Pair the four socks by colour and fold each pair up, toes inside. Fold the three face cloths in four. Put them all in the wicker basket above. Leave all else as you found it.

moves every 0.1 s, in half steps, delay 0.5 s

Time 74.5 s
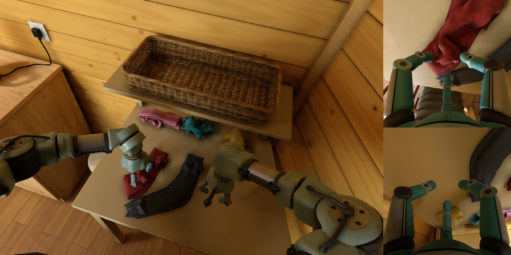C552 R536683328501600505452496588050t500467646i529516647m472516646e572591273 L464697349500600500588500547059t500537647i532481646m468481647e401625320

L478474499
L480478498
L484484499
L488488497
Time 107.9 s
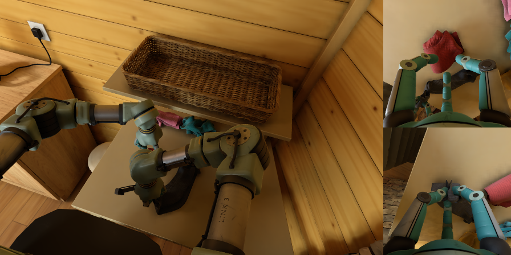C552 R479695324500600500522500598006t500497646i510511647m487509645e537598315 L476687373503599512542488590040t500528646i524486646m476486646e406620348

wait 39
R502498498
R506496501500498500500
R513496505500496500500
R519496508500492500500
R525496509500490500500
R527496510500490500500
R530496513500488500500
R532496513500488500500
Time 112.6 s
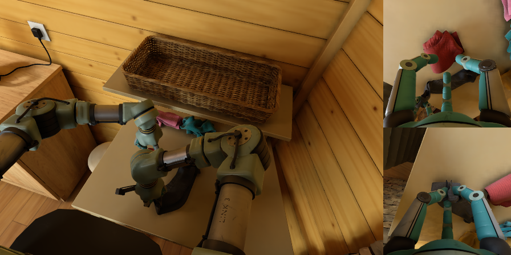C552 R480695324500600500521500598006t500497646i510511647m487509645e538598315 L476687373503599512542488590040t500528646i524486646m476486646e406620348

R532496515500488500500
R530496515500488500500
R530500515500488500500m536478466
R530504515500488500500
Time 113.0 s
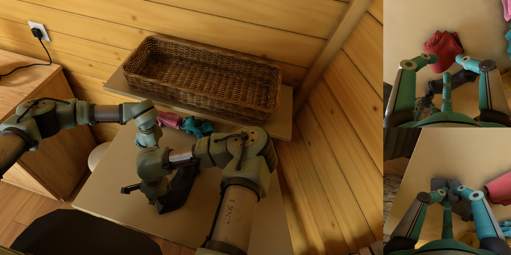C552 R484695326500600500516500599006t500497646i510511647m487509645e541598314 L476687373503599512542488590040t500528646i524486646m476486646e406620348

R532508515500488500500
R531512517500488500500
R532516515500488500500
R530520515500488500500
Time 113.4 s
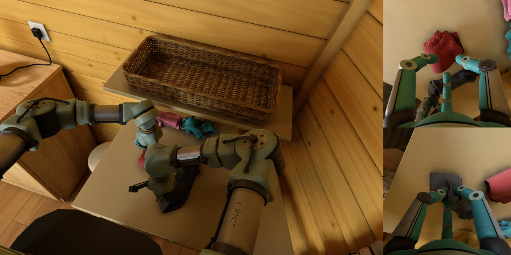C552 R489694329500600500509500600006t500497646i510511647m487509645e545598312 L476687373503599512542488590040t500528646i524486646m476486646e406620348

R528520514500490498500
R522520513502492498500
R518520510
R513520507500496500500
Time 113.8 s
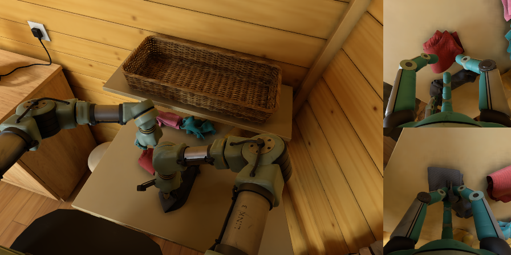C552 R494696332500600500502500600006t500497646i510511647m487509645e549599310 L476687373503599512542488590040t500528646i524486646m476486646e406620348

R511520504
R511520504500498500500
R509522504
R509522504502498500500
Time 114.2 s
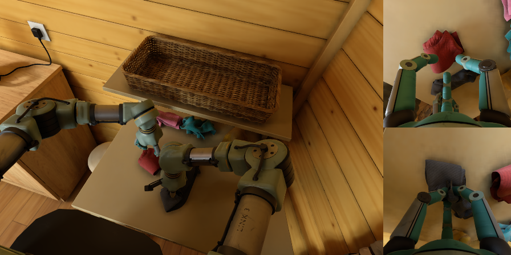C552 R499700335500600500497500600006t500497646i510511647m487508645e551602309 L476687373503599512542488590040t500528646i524486646m476486646e406620348

R505518503
R505516503
R503512503
R502508500
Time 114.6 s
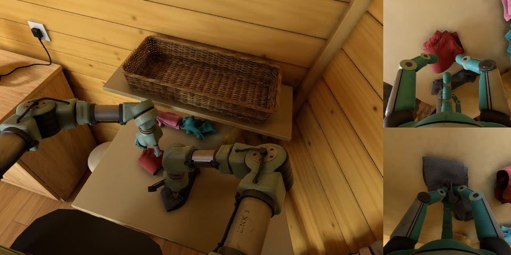C552 R501704336500600500495500600006t500497646i510511647m487508645e552605308 L476687373503599512542488590040t500528646i524486646m476486646e406620348

hold
hold
hold
hold
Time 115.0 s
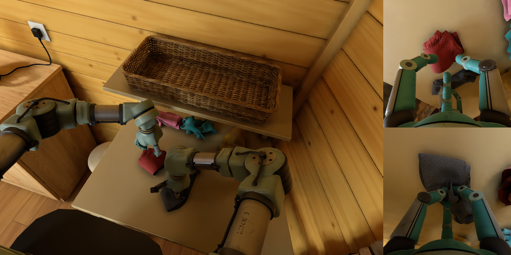C552 R502707337500600500495500600006t500497646i510511647m487508645e552608307 L476687373503599512542488590040t500528646i524486646m476486646e406620348

Rt500526480i468476470m531481474
Rt500500494i490489490m510493492
Rt500474500i514503499m488506501
Rt500469500i521509500m482511501
Rt500470501i524512502m479514503
Rt500487500i514507501m487508501
Rt500498500i504502500m496503500
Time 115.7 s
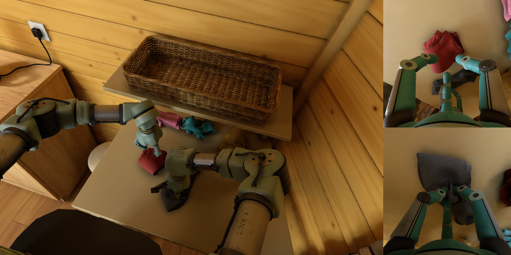C552 R502708337500600500495500600007t500496646i510511647m487508645e552609307 L476687373503599512542488590040t500528646i524486646m476486646e406620348

Ri496498500m503498500
Rt500510498i486492496m514492496
Rt500518495i476487491m524486491
Rt500519494i477487490m523487490
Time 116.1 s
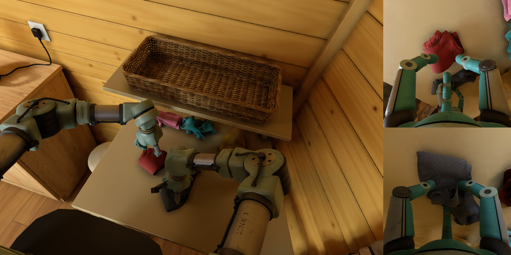C552 R502708337500600500495500600056t500463646i530517646m469518646e552609307 L476687373503599512542488590040t500528646i524486646m476486646e406620348

Rt500509498i489494497m511494497
Rt500501502i500500503m500500503
Rt500497503i504503505m496503505
Ri504503504m496503504
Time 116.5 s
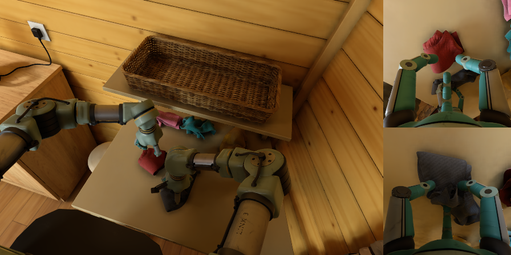C552 R502708337500600500495500600042t500468645i524514644m475514644e552609307 L476687373503599512542488590040t500528646i524486646m476486646e406620348

Rt500499502
Ri502501502m498501502
Rt500499501i502501501m498501501
Rm499501501
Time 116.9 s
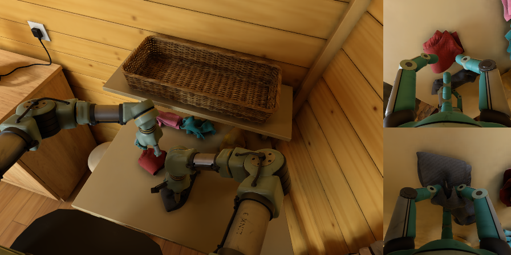C552 R502708337500600500495500600015t500480643i511506641m488507641e552609307 L476687373503599512542488590040t500528646i524486646m476486646e406620348

Ri501501501m499500501
Rm499500501
Ri501501501m499500501
Rt500499501
hold
R500496498
R500492498
R500486498t500501500
R498478498
R498472498
R498466498
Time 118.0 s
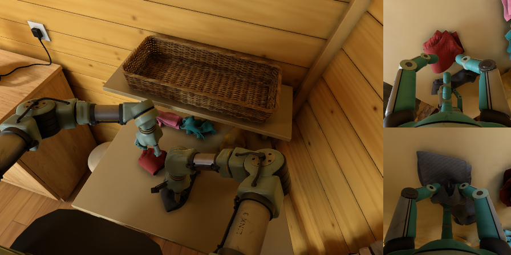C552 R502708337500600500495500600025t500477646i516510646m483510646e552609307 L476687373503599512542488590040t500528646i524486646m476486646e406620348

R498464498
R498460498
R498460498498500500500
R498462498
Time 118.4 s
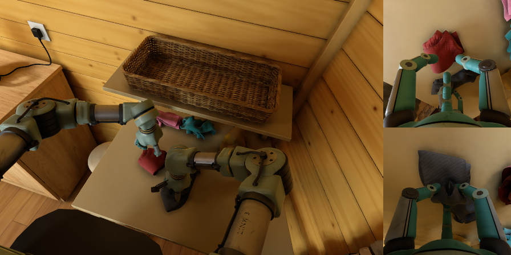C552 R502706337500600501495499600025t500478646i517510646m483510646e552608307 L476687373503599512542488590040t500528646i524486646m476486646e406620348

R500466498
R498470498
R497474495
R493480492
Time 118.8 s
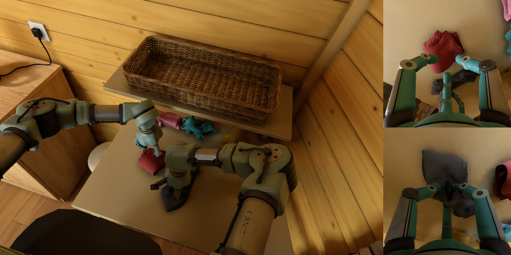C552 R502701337500600500494500600025t500478646i517510646m483510646e553604307 L476687373503599512542488590040t500528646i524486646m476486646e406620348

R491484486
R486484481t500495500i506503500m494503500
R481484475t500487500i514508500m487508500
R479486473t500487500m487508500
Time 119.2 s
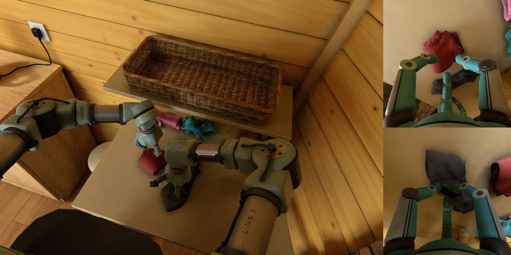C552 R502695337500600500495500600025t500478646i517510646m483510646e554599307 L476687373503599512542488590040t500528646i524486646m476486646e406620348

R481490475
R486492481
R490494488
hold
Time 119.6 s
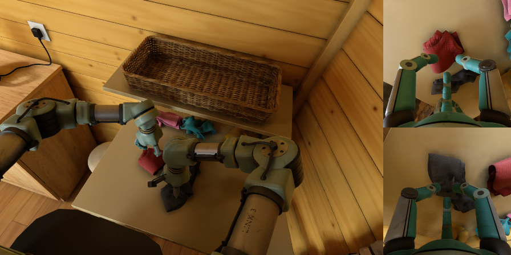C552 R501693335500600500495500600031t500475646i519511646m480511646e554597307 L476687373503599512542488590040t500528646i524486646m476486646e406620348

hold
hold
hold
R497500497502500498500t500501500m501499500
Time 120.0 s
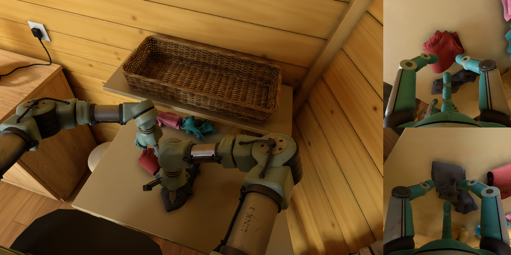C552 R498691332500600500495500600055t500464646i530518646m469518646e553596308 L476687373503599512542488590040t500528646i524486646m476486646e406620348

R495502495503502497500t500505500i497498500m504498500
R491504492506504493500
R488508491506506489500t500501500i499500500m501499500
R484512490510508484500t500508498i490494497m510494497
R480514488510510482500t500501500i499499500m501499500
R479516485511512480500t500506498i493496498m507496498
R477518485511514480500t500497501i503502502m497502502
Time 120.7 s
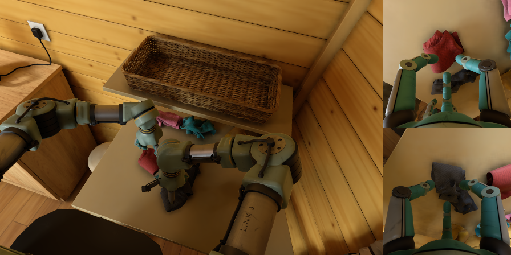C552 R497692331501600500495500600053t500466646i530517646m470517646e552595308 L476687373503599512542488590040t500528646i524486646m476486646e406620348

R477522485511514478500
R479522485511512480500
R480524488510510482500m498501500e437524519
R482522488510508484500e448532513
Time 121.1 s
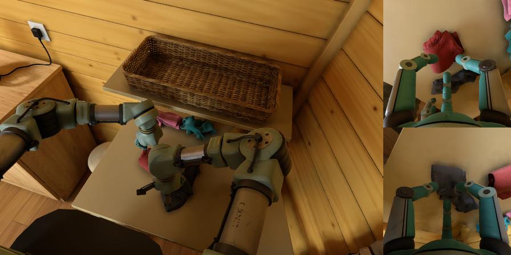C552 R495694330508600504499496600039t500472646i524514645m476514645e546595312 L476687373503599512542488590040t500528646i524486646m476486646e406620348

R488522489507508487500e468536507
R491520492506506491500e479534504
R497518495e490534500
R497518497
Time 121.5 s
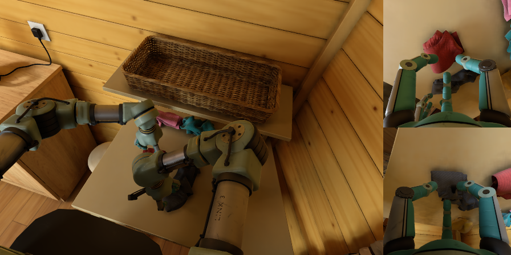C552 R492697328521597509505489599044t500470646i526515647m474515647e534596316 L476687373503599512542488590040t500528646i524486646m476486646e406620348

R500518498
R502520498
R504520499e507526495
R504520499e514532493
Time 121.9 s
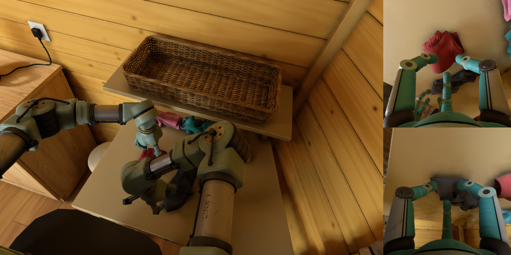C552 R490701327529595512509484598045t500469646i526515647m473515646e527601318 L475687373503599512542488590040t500528646i524486646m476486646e406620348

R504520499e514540491
R502518498e517542489
R504516499
R502512498500500500500
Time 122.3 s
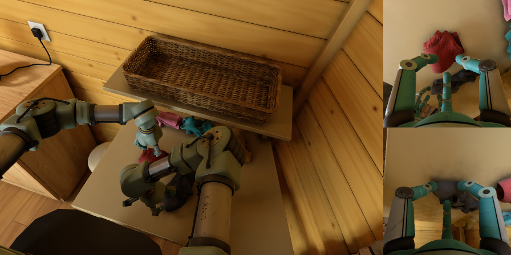C552 R489705327530595513509484598045t500469646i526515647m473516646e526604318 L476687373503599512542488590040t500528646i524486646m476486646e406620348

R502510498
hold
R502506498i501500500
hold
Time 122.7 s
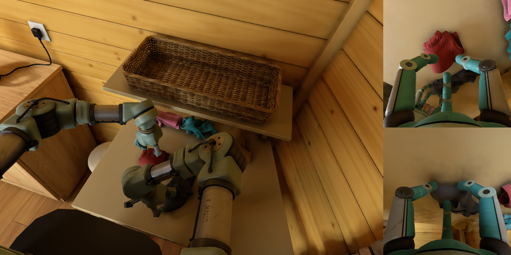C552 R490708327530595513509484598045t500469646i526515647m473516646e528610317 L476687373503599512542488590040t500528646i524486646m476486646e406620348

R502504498t500499501
hold
Rt500498501
Ri502499501
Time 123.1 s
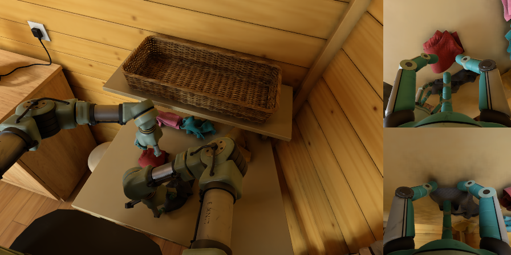C552 R490710327530595513509484598045t500470646i526516646m473516646e529612316 L476687373503599512542488590040t500528646i524486646m476486646e406620348

Rt500504500i497497500m504498500
hold
Ri496497500m504498500
Rt500504500i497497500m504498500
Ri497497500m504497500
Rt500503501i497498501m504497500
Rt500503501i497498501m504497500
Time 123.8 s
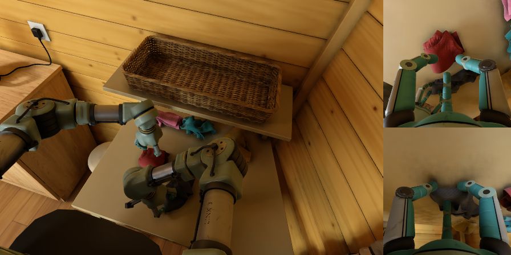C552 R490710327530595512509484598042t500471646i525515646m475515646e529612316 L476687373503599512542488590040t500528646i524486646m476486646e406620348

Rt500503501i497498501m504498500
Rt500504500i496497500m505498500
Rt500505500i495497500m505497500
Rt500505500i495497500m505497500
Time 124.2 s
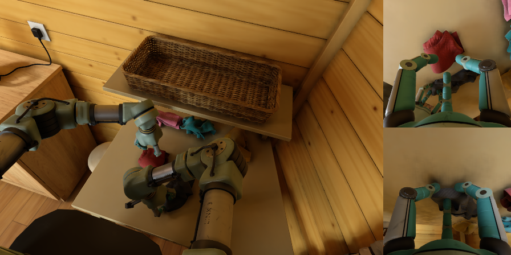C552 R490710327530595512509484598032t500476646i521512646m479512647e529613316 L476687373503599512542488590040t500528646i524486646m476486646e406620348

Rt500504501i496497500m505497500
Rt500504500i495497500m506497499
Rt500505500i495497500m506496499
Rt500505500i495497500m507496499
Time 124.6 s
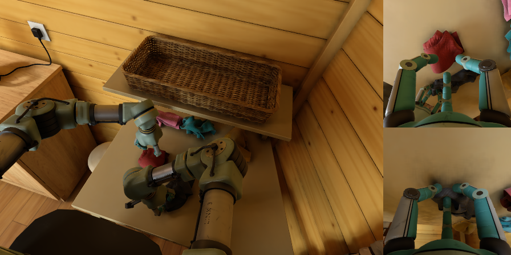C552 R490710327530595512509484598023t500481646i516510647m483510647e529613316 L476687373503599512542488590040t500528646i524486646m476486646e406620348

Rt500505500i495496499m507496499
Rt500505500i494496499m503498498
Rt500506500i494496499
Rt500507499i493496499
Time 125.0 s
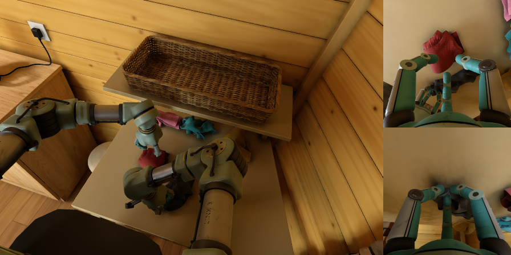C552 R490710327530595513509484598013t500486647i512507647m487508648e529613316 L476687373503599512542488590040t500528646i524486646m476486646e406620348

Rt500504498i496497497m505497497
Rt500517490i479487485m522487487
Rt500528480i466479468m536480471
Rt500535472i459475455m542476458
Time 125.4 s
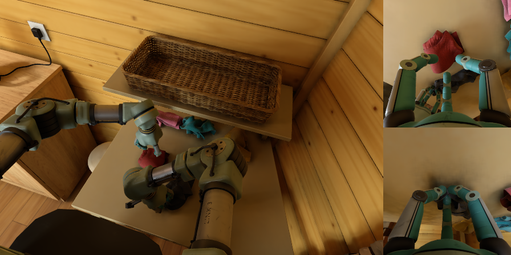C552 R491710327530594513509484598007t500490648i509505648m488507648e529613316 L476687373503599512542488590040t500528646i524486646m476486646e406620348

hold
hold
hold
hold
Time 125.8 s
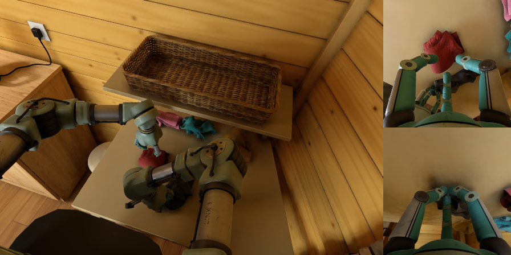C552 R491710327530595513509484598003t500493647i507506648m489506647e529613316 L476687373503599512542488590040t500528646i524486646m476486646e406620348

R500500498
hold
R502500498
R504502499
R506502499
R506502501
R508502502
R508502502
R508502502
hold
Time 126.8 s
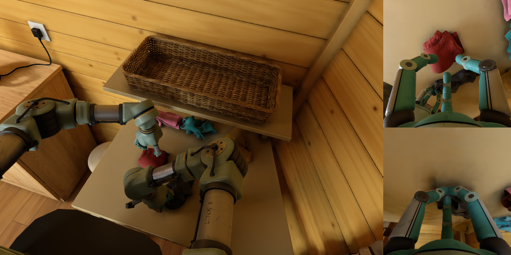C552 R491711327530594513509484598002t500493647i506506647m490506647e529613316 L476687373503599512542488590040t500528646i524486646m476486646e406620348

R506502499
R506502499
hold
hold
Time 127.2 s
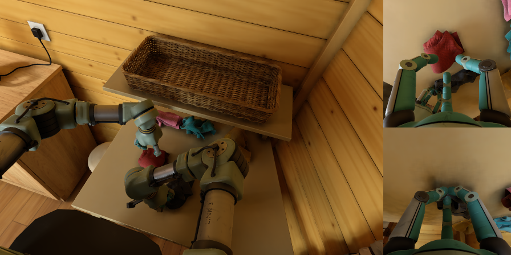C552 R492711328530595513509484598002t500493647i506506647m490506647e530613316 L475687373503599512542488590040t500528646i524486646m476486646e406620348

hold
R504500499
R506494499500498500500
R508484500500496502500
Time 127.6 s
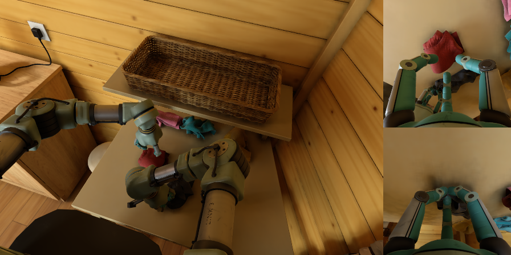C552 R492711328530595513509484598002t500493647i506506647m490506647e530613316 L475687373503599512542488590040t500528646i524486646m476486646e406620348

R510472502499494504500
R511462504499492504500t500532475i461476459m539477462
R511458504499490506500t500527481i466478469m534480471
R513458507499488506500t500522486i472482477m528484479
R514460509497486505500t500518490i477485483m523487485
R515460514497484505500
R519460516497482505500
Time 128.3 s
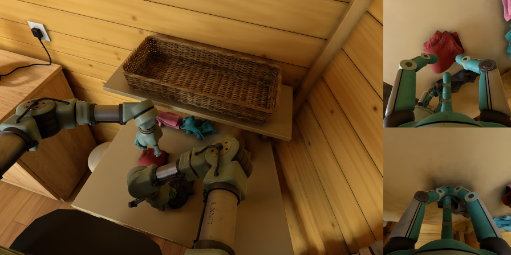C552 R493709328529595513508484598002t500493647i506506647m490506647e532611315 L476687373503599512542488590040t500528646i524486646m476486646e406620348

R519462518497480505500
R520464523496476507500
R522468523494476507500
R521472525494476507500
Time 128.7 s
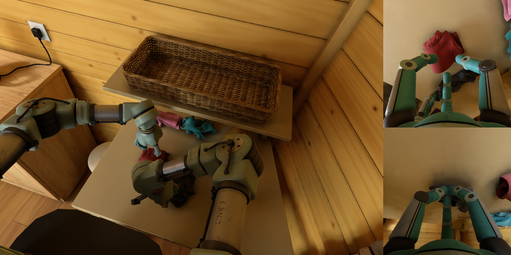C552 R495703330525596514502485599002t500493647i507506648m490506647e537606315 L476687373503599512542488590040t500528646i524486646m476486646e406620348

R523476527496478507500
R524480532496478507500
R523484536496478509500m524487484
R526486538496476509500
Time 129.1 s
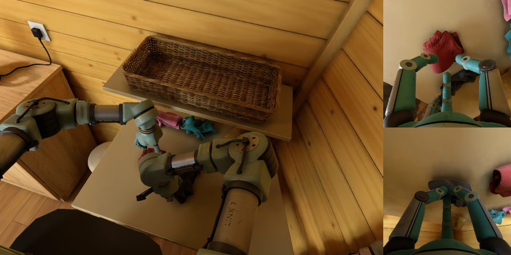C552 R498697333521597514491487599003t500493647i507506648m490506647e543601312 L476687373503599512542488590040t500528646i524486646m476486646e406620348

R525488538496476509500
R525490538496478509500
R520492533496482507500
R515492526499486506500
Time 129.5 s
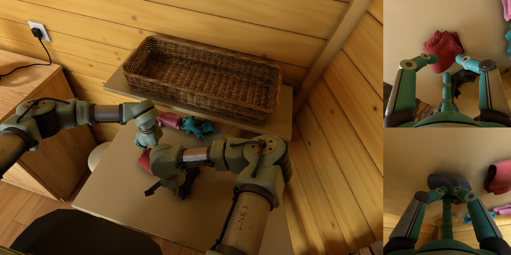C552 R502693338514598514479489597003t500493647i507506648m490506647e550599309 L476687373503599512542488590040t500528646i524486646m476486646e406620348

R509494516499490504500
hold
hold
R500498498
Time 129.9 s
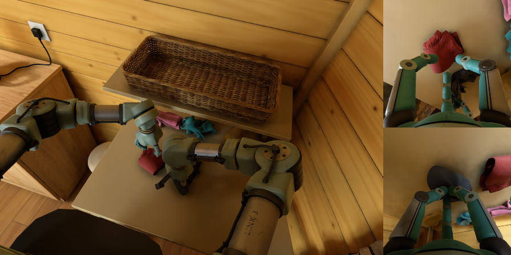C552 R506691345507599513466491594003t500493647i507506648m489506647e555600306 L476687373503599512542488590040t500528646i524486646m476486646e406620348

hold
hold
R502498502500498500500
R503500507
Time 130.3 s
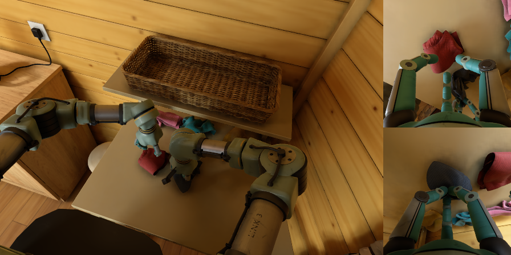C552 R508691348504599512461490591003t500493647i507506648m489505647e557601305 L476687373503599512542488590040t500528646i524486646m476486646e406620348

R507500514500494498500
R512502521500492498500
R514504528500490498500
R516506532502490498500
R516508532502488498500
R516508532502490498500
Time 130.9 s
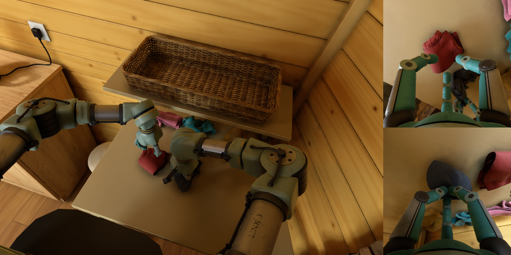C552 R508691349503599512460490591003t500493647i507506648m489505647e557601305 L476687373503599512542488590040t500528646i524486646m476486646e406620348

R516508528502490498500
R515510526502492498500
R513512525502492498500
R513514525503492497500
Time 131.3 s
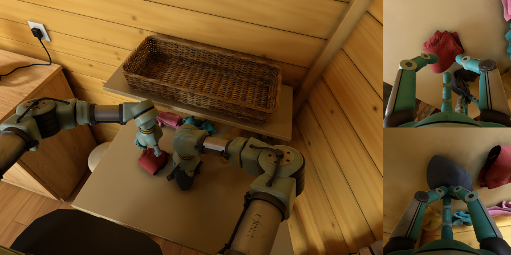C552 R510692353504599512455491589003t500493647i507506648m489505647e556602305 L476687373503599512542488590040t500528646i524486646m476486646e406620348

R511516525503492497500
R512518521
R508518518502496498500
R509518516502496500500
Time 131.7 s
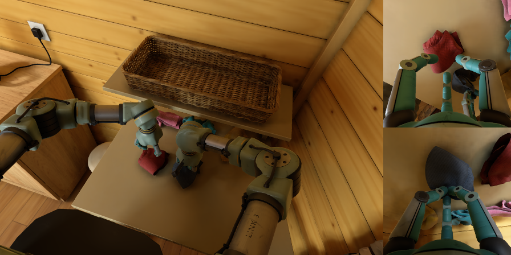C552 R513694359504599513450490586002t500493647i507506648m489505647e556605305 L476687373503599512542488590040t500528646i524486646m476486646e406620348

R508518512
R506518510
R505516507
R503516507
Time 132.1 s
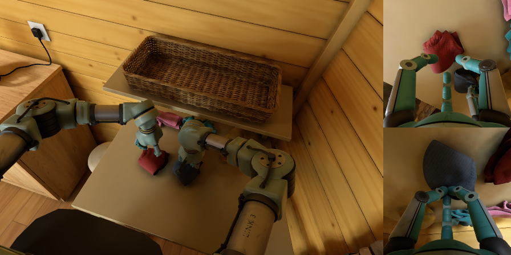C552 R515697363505599514446490584002t500493647i507506648m489505647e554608306 L476687373503599512542488590040t500528646i524486646m476486646e406620348

R503518507
R503518507
R503516505
R502512502
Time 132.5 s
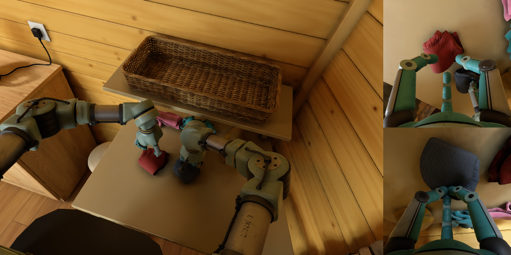C552 R516700366504599515445490583002t500493647i507506648m489505647e553611306 L476687373503599512542488590040t500528646i524486646m476486646e406620348

R502510500
R500506500
hold
hold
